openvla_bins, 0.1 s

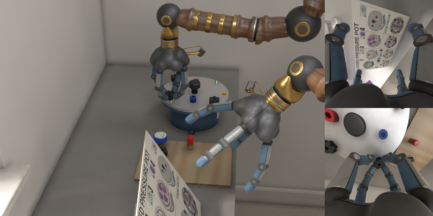R 27 -53 1874, 2 86 52, -58 43 -69, 31, tips 0 -25 179, 23 0 179, -1 26 180, -22 0 178. L 142 108 1327, -63 66 42, 45 -12 88, 195, tips 0 110 179, 110 0 179, 0 -110 179, -110 0 179. Base. Camera 1078, -2 -85 -52

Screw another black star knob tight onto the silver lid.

128 127 127 128 128 128 22 128 128 128 128 128 128 128 128 128 128 128 128 128 128 128 128 128 128 255 128 128 128 128 128 128 128 128 128 128 128 128 128 128 128
